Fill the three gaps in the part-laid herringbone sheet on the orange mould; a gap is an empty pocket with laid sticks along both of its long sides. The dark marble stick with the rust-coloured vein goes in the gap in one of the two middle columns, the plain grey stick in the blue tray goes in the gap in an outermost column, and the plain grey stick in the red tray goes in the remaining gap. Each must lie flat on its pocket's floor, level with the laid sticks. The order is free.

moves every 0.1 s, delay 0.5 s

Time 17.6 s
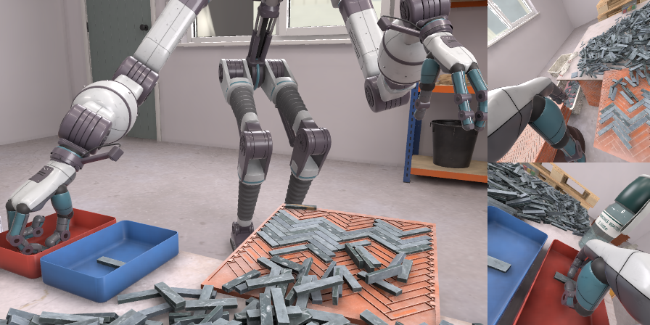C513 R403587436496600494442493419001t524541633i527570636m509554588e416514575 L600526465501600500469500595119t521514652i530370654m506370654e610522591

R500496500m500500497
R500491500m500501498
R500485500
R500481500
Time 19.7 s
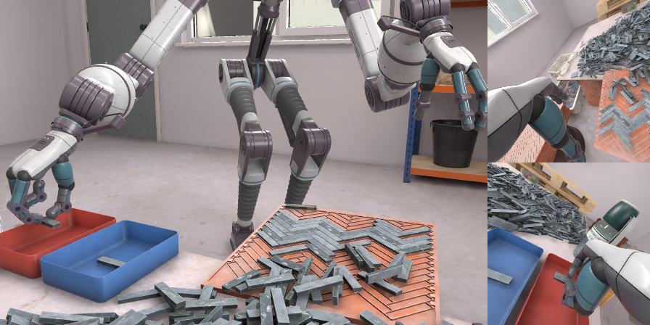C513 R407571436496600494444493417002t524541634i527570636m509555579e412512577 L600526465501600500469500595119t521514652i530370654m506370654e610522591

R556498501500487501500
R557500501500487500500
R556500500499486500500
R557501501499486500500
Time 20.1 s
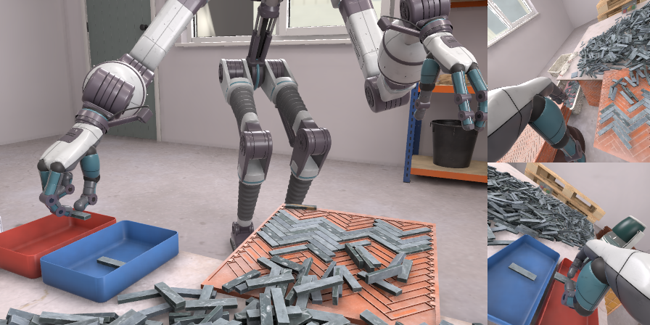C513 R424568437496600492456491411002t524541634i527570636m509555579e412513578 L600526465501600500469500595119t521514652i530370654m506370654e610523591

R557501501499487500500e510504492
R557501500499487500500
R556502500499487501500
R556504500499487501500
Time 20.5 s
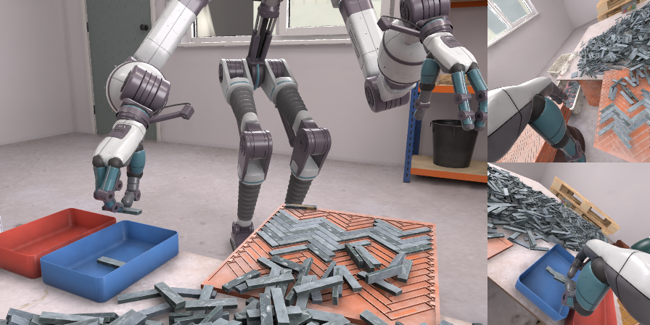C513 R447567437496599490473490404002t524541634i527570636m509555579e417515576 L600526465501600500469500595119t521514652i530370654m506370654e610523591

R554506501499487500500
R552508501499487500500
R552511501499487500500
R550513501499488500500e517503487
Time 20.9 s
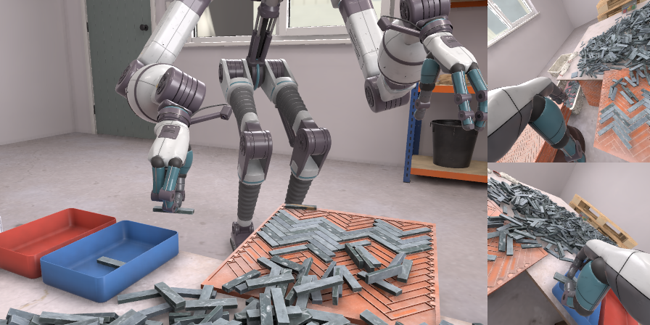C513 R472567437496599488493488401002t524541634i527570636m509555579e423518572 L600526465501600500469500595119t521514652i530370654m506370654e610523591

R547514500499489500500
R541515500499490500500
R535515501500492500500
R527513500500494500500
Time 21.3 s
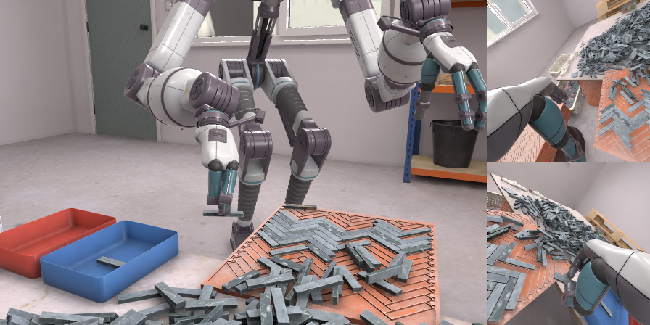C513 R494570438497599486512486402002t524541634i527570636m509555579e431520568 L600526465501600500469500595119t521514652i530370654m506370654e610523591

R520511500499495500500
R512509500
R507507501500498499500
R503505500
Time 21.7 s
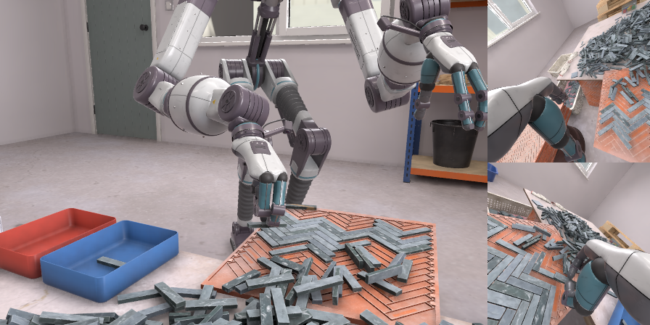C513 R513576438498599485527486405002t524541634i527570636m509555579e438521563 L600526465501600500469500595119t521514652i530370654m506370654e610523591

R500503499
R500501500
hold
hold
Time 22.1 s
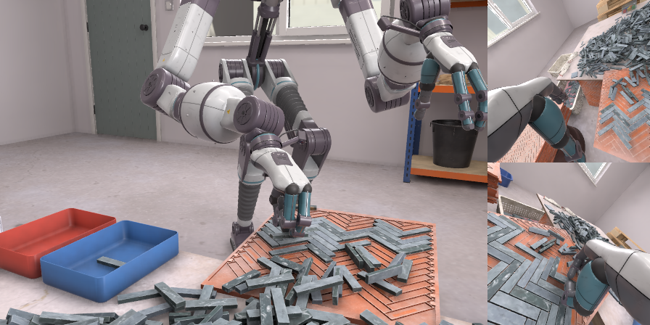C513 R521580439499599484532485407002t524541634i527570636m509555579e442522562 L600526465501600500469500595119t521514652i530370654m506370654e610523591

R500500500
hold
R500501501
hold
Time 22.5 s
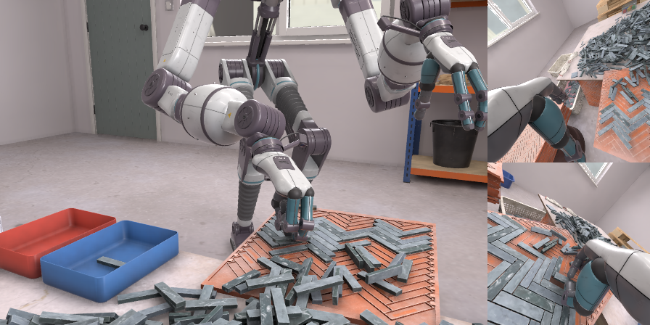C513 R522582439500599484533485407002t524541634i527570636m509555579e442522562 L600526465501600500469500595119t521514652i530370654m506370654e610523591

R500502502
R500503502499500501500
R500503502
R500502501
R500501500
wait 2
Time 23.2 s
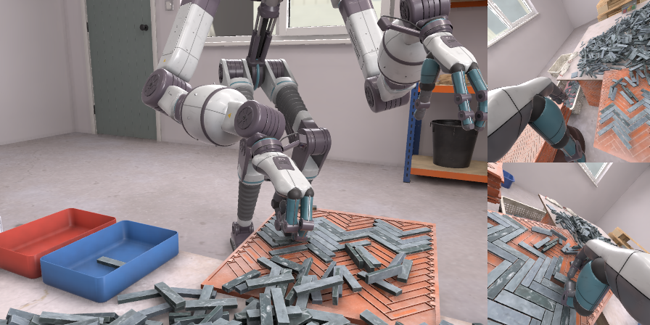C513 R521582439499599484533485407002t524541634i527570636m509555579e442523563 L600526465501600500469500595119t521514652i530370654m506370654e610523591

R500501500
R501502500
R501502500501499501500
Ri501495497m500501499
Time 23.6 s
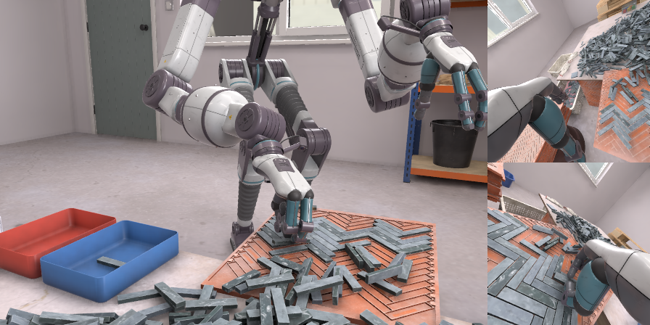C513 R521583440499599483533485407002t524541634i527570636m509555579e442523563 L600526465501600500469500595119t521514652i530370654m506370654e610523591

R500501500
hold
hold
hold
hold
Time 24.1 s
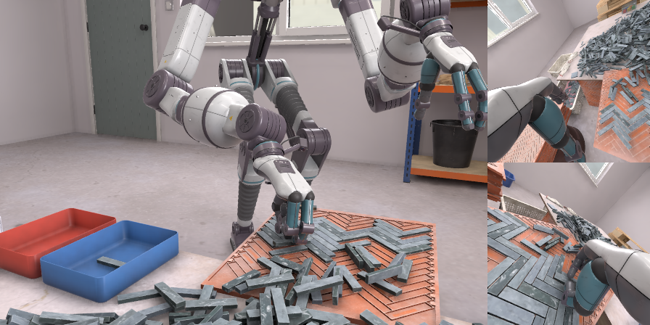C513 R522584440498599484534486407002t524541634i527570636m509555579e443523563 L600526465501600500469500595119t521514652i530370654m506370654e610523591

R500501500
R500502500500501500500
hold
R500501500
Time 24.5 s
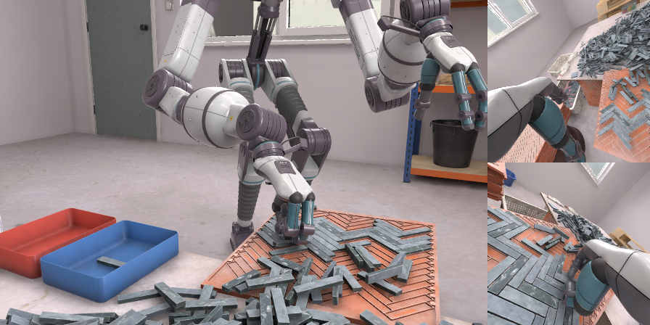C513 R522584440498599484534486407002t524540634i527570636m509556578e443523563 L600526465501600500469500595119t521514652i530370654m506370654e610523591

hold
hold
R501501501500500501500
hold
hold
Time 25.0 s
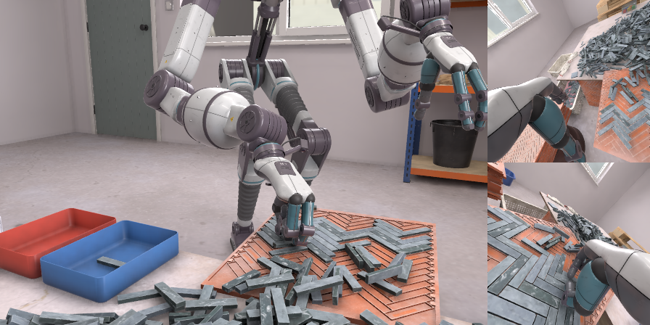C513 R522585440498599484533486407002t524540634i527570636m509556578e443523563 L600526465501600500469500595119t521514652i530370654m506370654e610523591

hold
hold
Rt500503499i500497498
Rt500499500i500499500
Ri500501500
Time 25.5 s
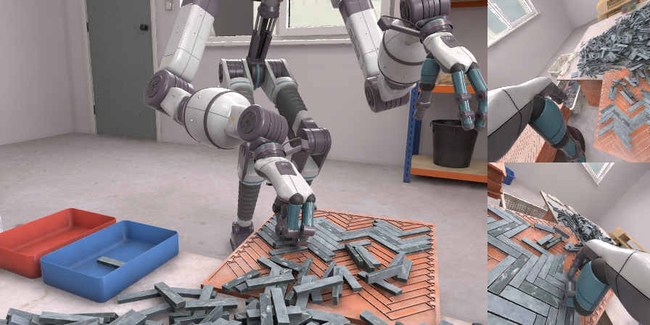C513 R522585440497599484533486407002t524541634i527570636m509556578e444523563 L600526465501600500469500595119t521514652i530370654m506370654e610523591

hold
Rt500498500i500502500
Rt500497500i500502500
Rt500493501i499505500m500500501
Rt501490502i499510500m500499506
Rt501490502m500500507
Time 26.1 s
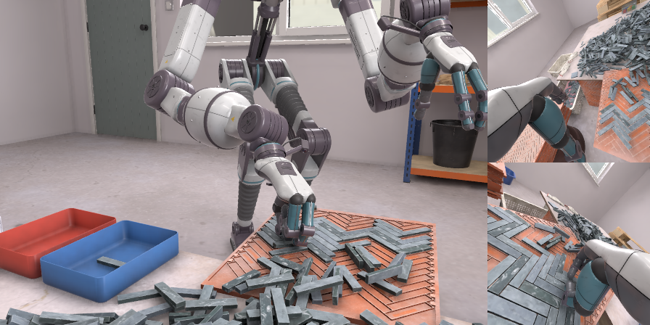C513 R522585440497599484533486407003t524540633i527571636m509556578e444523563 L600526465501600500469500595119t521514652i530370654m506370654e610523591

Rt500492500m500500507
Rt500495500m500500507
Rt500497500m500499506
Rt500499499m500499505
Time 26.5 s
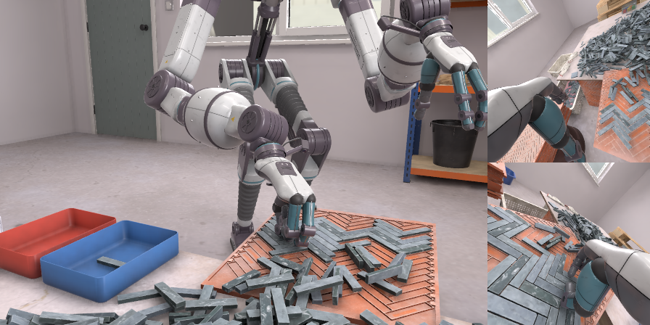C513 R522584440497599484533486407013t524534634i526579636m509555582e444523563 L600525465501600500469500595119t521514652i530370654m506370654e610523591

R500501501
Rt500500499
Rt500501500
Rt501502500
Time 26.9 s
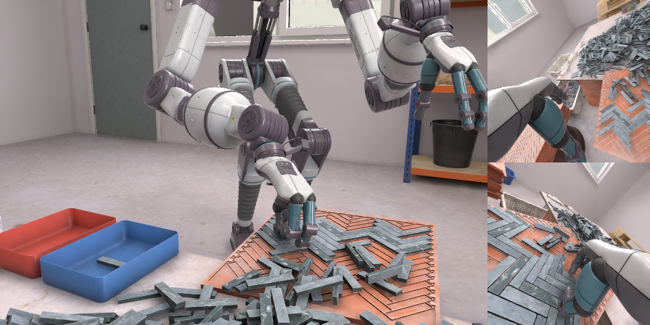C513 R522585440497599484533486407019t524529633i526582636m509555590e444523563 L600526465501600500469500595119t521514652i530370654m506370654e610523591

hold
Rt500502500
Rt500501502
Rt499501502
hold
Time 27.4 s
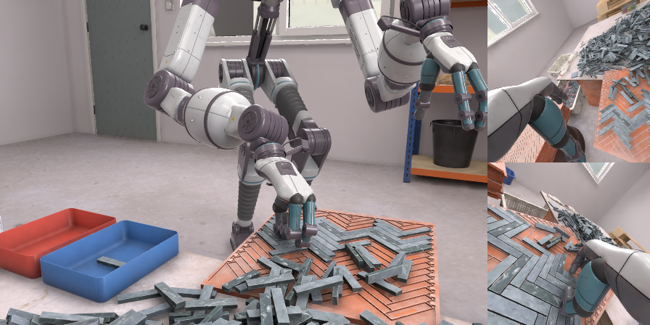C513 R522585440497599484533486407017t525531632i526582636m509555593e444523563 L600526465501600500469500595119t521514652i530370654m506370654e610523591

hold
hold
hold
R499499500
R499496500
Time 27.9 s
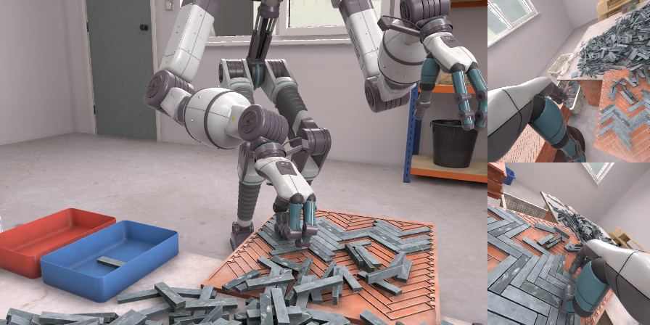C513 R522584440497599484533486407015t524533633i526582636m509555593e444523563 L600525465501600500469500595119t521514652i530370654m506370654e610523591

R498491499
R495485498500502499500t500501500
R487480497500505499500
R478478496500507499500t500502500e488496501
R468477493501509499500
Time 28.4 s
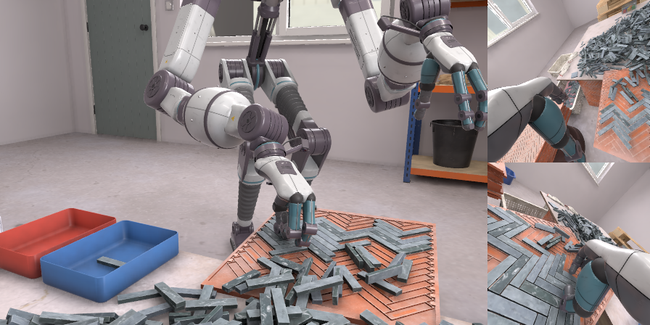C513 R522584440497599484533486407015t524533634i526582636m509555593e443523563 L600526465501600500469500595119t521514652i530370654m506370654e610523591

R460479491501512499500
R454483491501515499500
R450486491502517499500
R447491489502518499500
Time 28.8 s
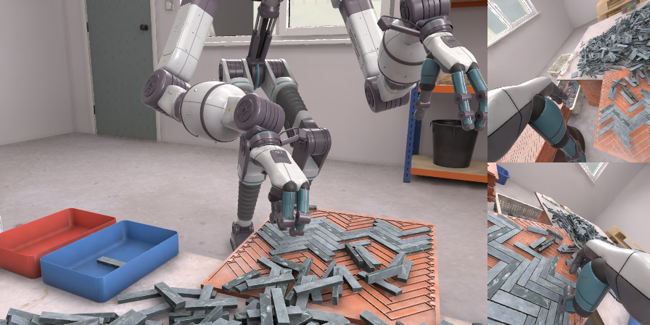C513 R517576439497599484528486405014t524534634i526582636m509555593e440522564 L600526465501600500469500595119t521514652i530370654m506370654e610523591

R445496488502519499500e493498502
R443499488501520499500e494498501
R442500488501520499500
R443501489502520499500
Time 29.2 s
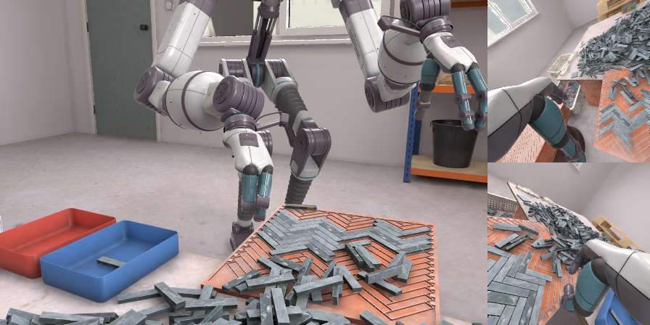C513 R498569435497599487507487401014t524534634i526582636m509555593e435521565 L600526465501600500469500595119t521514652i530370654m506370654e610523591

R444502488502520499500
R447505489501517499500
R452511490501514499500e498496494
R461517492501511500500e498496494
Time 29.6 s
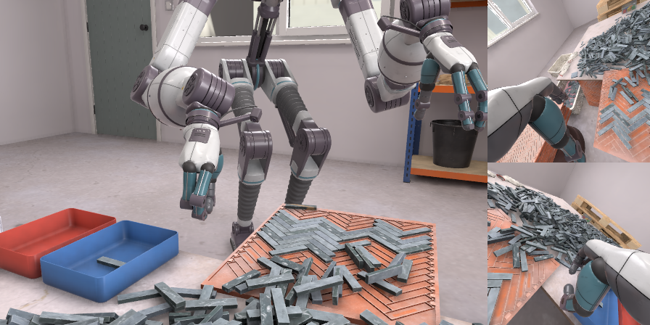C513 R474567430496599490479490403014t524534634i526582636m509555593e433520566 L600526465501600500469500595119t521514652i530370654m506370654e610523591

R469522493500508500500
R479526496
R487526498500502501500
R494524499
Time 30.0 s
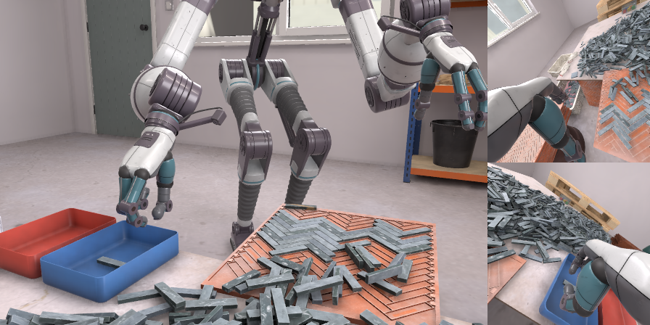C513 R452570425497600494456493411013t524534634i526582636m509555593e432519564 L600525465501600500469500595119t521514652i530370654m506370654e610523591

R498519499
R500514500
R501509500
R501506500
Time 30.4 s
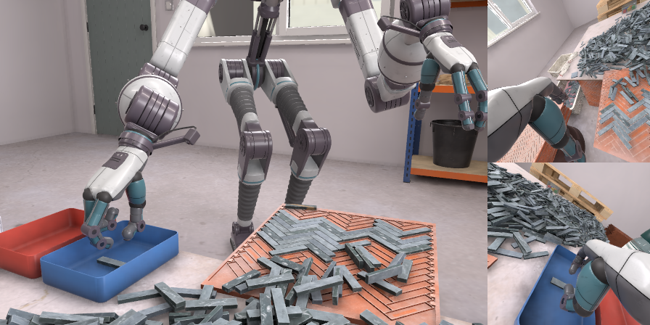C513 R442581423497600495449494414013t524534634i526582636m509555593e433519562 L600525465501600500469500595119t521514652i530370654m506370654e610523591

hold
hold
hold
hold
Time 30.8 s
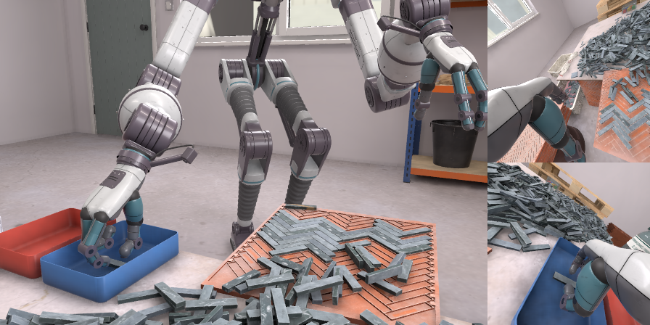C513 R442586423497600495449494414013t524534634i526582636m509555593e435519562 L600525465501600500469500595119t521514652i530370654m506370654e610523591

Rt500502500i500496500
Rt500504500i500494500
Ri500494500
Rt500503500i501494500
Ri501494500
Rt500502500i501494500
